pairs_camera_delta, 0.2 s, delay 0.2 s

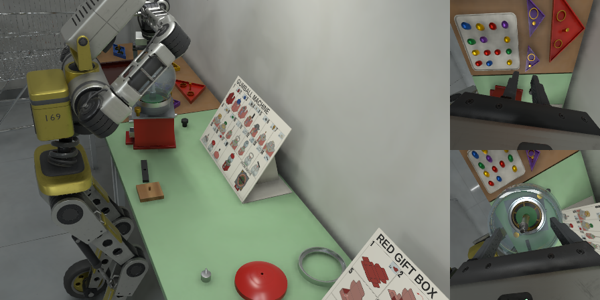R -265 -315 1750, -9 68 73, 99 -3 15, 100. L -265 -408 2048, -6 84 54, 99 -2 14, 26. Base. Camera 1024, 5 -84 -54

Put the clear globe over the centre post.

R: position x=-1 y=+6 z=+4 grip=+10 | L: position x=+0 y=+0 z=+0 | base forward=+0 left=+0 turn_left=+0.0
